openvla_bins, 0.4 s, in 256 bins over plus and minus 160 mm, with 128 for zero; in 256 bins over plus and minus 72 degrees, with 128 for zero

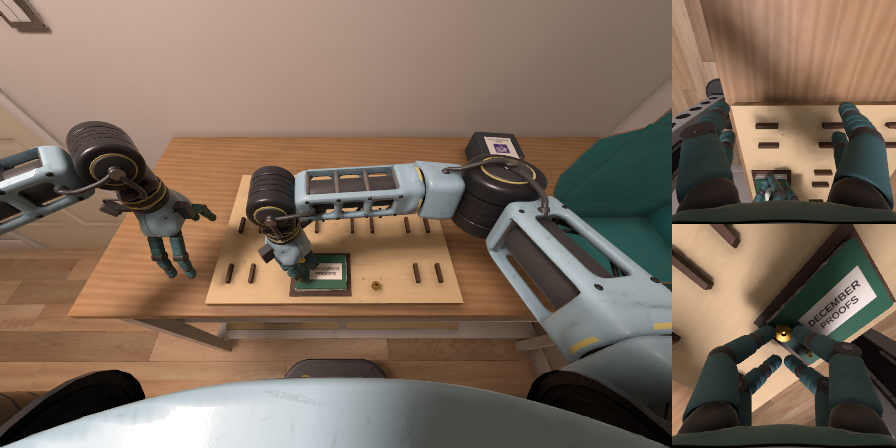R -89 87 523, 0 56 83, 70 59 -40, 16, tips 19 -17 131, 19 16 131, -19 8 131, -19 -10 131. L -292 37 491, 0 56 83, 1 -83 56, 112, tips 19 65 131, 19 -65 131, -19 -66 131, -19 65 131. Base. Head 0 56. Camera 539, 0 -56 -83

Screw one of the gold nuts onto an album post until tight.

128 128 128 128 128 128 6 128 135 126 128 117 124 128 118 123 128 138 124 128 128 128 128 128 128 255 128 128 128 128 128 128 128 128 128 128 128 128 128 128 128 128 128
